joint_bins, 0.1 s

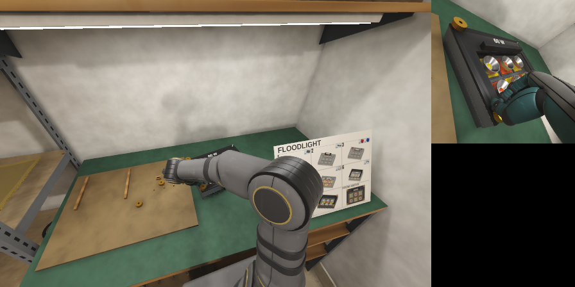R joints 34 13 62 119 -56 64 112, 440 54 74, 0 -1 -100, 56 -83 1, 0, tips 23 40 98, 17 46 103, 3 54 104. Torso joints 494. Base. Camera 23 132 619, 75 -24 -62, -31 -95 0

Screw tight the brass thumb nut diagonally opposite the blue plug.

128 128 128 128 128 128 128 0 128 125 130 128 129 129 128 128 129 128 128 128 128
